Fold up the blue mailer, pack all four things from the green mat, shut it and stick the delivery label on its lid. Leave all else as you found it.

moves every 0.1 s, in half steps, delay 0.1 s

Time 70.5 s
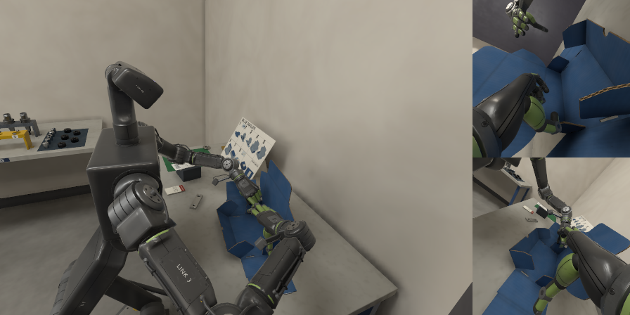C527 R527656410485593535462462585096t515463606i521630607m504630609r487630605l469624584e500632317 L529676469548587488467531589029t516484607i516422607m506457574r490460566l478461560e432646529

hold
R497500499
R496502502
hold
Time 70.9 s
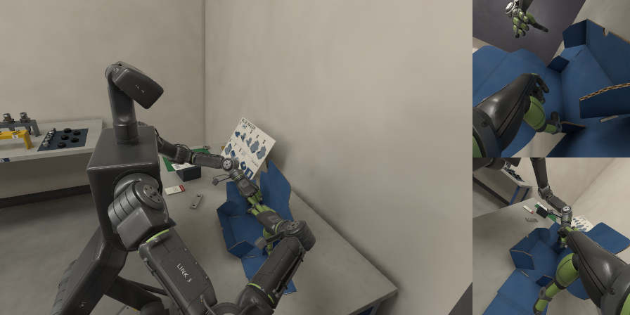C527 R527657410485593535462462585096t515463606i521630607m504630609r487630605l469624584e500632317 L529676469548587488467531589029t517484607i516422607m506457574r490460566l478461560e432646529

Lt501500499
Lt500500499
hold
Lt500501500
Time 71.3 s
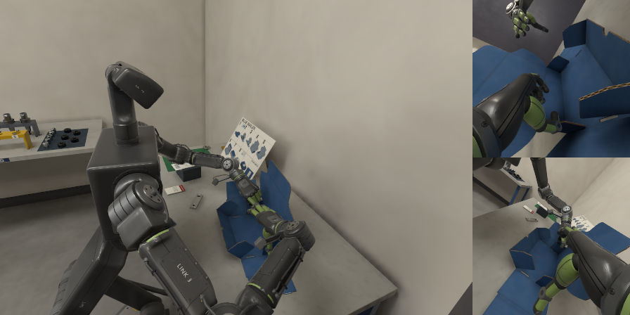C527 R527657410485593535462462585096t515463606i521630607m504630609r487630605l469624584e500632317 L529676469548587488467531589028t516483607i516422607m506457574r490460566l478461560e432646529

hold
Rt505503503i500501499m500501500
Rt532523511i501504497m500505500r500501500
Rt559556506i503509494m500512499r499505498l498501499
Rt562587487i505511492m500515498r497507498l495500500
